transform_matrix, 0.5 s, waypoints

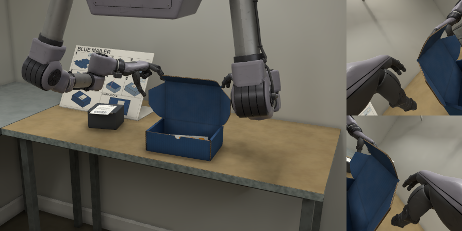R 424 -134 988, 41 41 -81, 62 53 58, 80, tips 15 -1 124, 25 94 125, 5 94 125, -11 40 66, -27 38 59. L 422 168 994, 42 -41 -81, -62 53 -58, 80, tips 14 1 125, 25 -94 125, 5 -94 126, -11 -40 66, -27 -38 59. Base. Camera -1052 -482 1415, 88 34 -32, 36 -93 1
right matrix: -0.672 0.616 0.410 0.424 0.739 0.531 0.414 -0.134 0.037 0.581 -0.813 0.988; gripper: 0.080; thumb: 0.015 -0.001 0.124; index: 0.025 0.094 0.125; middle: 0.005 0.094 0.125; ring: -0.011 0.040 0.066; little: -0.027 0.038 0.059
left matrix: -0.666 -0.620 0.415 0.422 -0.745 0.526 -0.410 0.168 0.035 -0.582 -0.812 0.994; gripper: 0.080; thumb: 0.014 0.001 0.125; index: 0.025 -0.094 0.125; middle: 0.005 -0.094 0.126; ring: -0.011 -0.040 0.066; little: -0.027 -0.038 0.059
base: 0.000 0.000 0.000

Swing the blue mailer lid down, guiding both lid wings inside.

right matrix: -0.673 0.616 0.410 0.424 0.739 0.531 0.415 -0.134 0.038 0.582 -0.812 0.988; little: -0.027 0.037 0.059
left matrix: -0.666 -0.620 0.415 0.427 -0.745 0.526 -0.410 0.139 0.035 -0.582 -0.812 0.988; thumb: 0.015 0.000 0.125; middle: 0.005 -0.094 0.125
